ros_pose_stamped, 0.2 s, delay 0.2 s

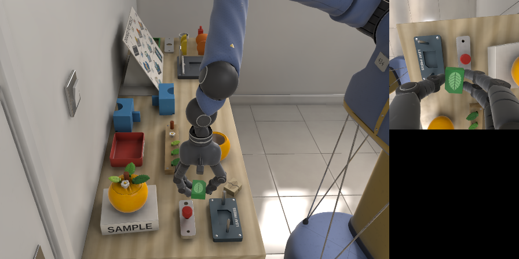R 780 132 104, -2 -1 -100, 96 -29 -1, 34, tips 0 -28 176, 15 28 178, -15 28 178. Camera 968 844 858, -18 -78 -60, -98 21 3
pose: {position: {x: 0.7804, y: 0.1319, z: 0.1039}, orientation: {x: 0.802, y: 0.597, z: -0.010, w: 0.001}}
gripper: {position: 0.0340}
thumb: {thumb_x: 0.0000, thumb_y: -0.0284, thumb_z: 0.1760}
index: {index_x: 0.0152, index_y: 0.0281, index_z: 0.1777}
middle: {middle_x: -0.0152, middle_y: 0.0281, middle_z: 0.1777}

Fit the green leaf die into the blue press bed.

pose: {position: {x: 0.7255, y: 0.1838, z: 0.0613}, orientation: {x: 0.762, y: 0.648, z: -0.009, w: -0.001}}
gripper: {position: 0.0193}
thumb: {thumb_x: 0.0000, thumb_y: -0.0067, thumb_z: 0.1683}
index: {index_x: 0.0152, index_y: 0.0111, index_z: 0.1727}
middle: {middle_x: -0.0152, middle_y: 0.0112, middle_z: 0.1719}
